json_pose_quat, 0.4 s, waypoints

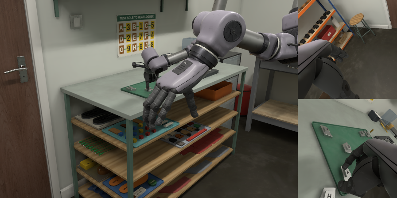R 363 -391 930, -1 -3 -100, -39 -92 3, 14, tips 15 26 125, 22 67 126, 5 43 74, -11 40 66, -27 38 59. L 593 424 1133, 0 0 -100, -100 0 0, 96, tips 15 12 123, 26 -105 124, 5 -106 125, -16 -106 122, -40 -102 103. Base. Camera 835 945 1389, -32 -88 -35, -94 33 1
{"right": {"position": [0.363, -0.391, 0.930], "rotation": [0.016, 0.980, -0.200, 0.000], "gripper": 0.014, "thumb": [0.015, 0.026, 0.125], "index": [0.022, 0.067, 0.126], "middle": [0.005, 0.043, 0.074], "ring": [-0.011, 0.040, 0.066], "little": [-0.027, 0.038, 0.059]}, "left": {"position": [0.593, 0.424, 1.133], "rotation": [0.000, -0.707, 0.707, 0.000], "gripper": 0.096, "thumb": [0.015, 0.012, 0.123], "index": [0.026, -0.105, 0.124], "middle": [0.005, -0.106, 0.125], "ring": [-0.016, -0.106, 0.122], "little": [-0.040, -0.102, 0.103]}, "base": [0.000, 0.000, 0.000]}

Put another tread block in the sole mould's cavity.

{"right": {"position": [0.371, -0.357, 0.907], "rotation": [0.029, 0.990, -0.136, 0.003], "thumb": [0.015, 0.025, 0.124], "ring": [-0.012, 0.041, 0.065], "little": [-0.028, 0.038, 0.059]}, "left": {"position": [0.593, 0.425, 1.133]}}
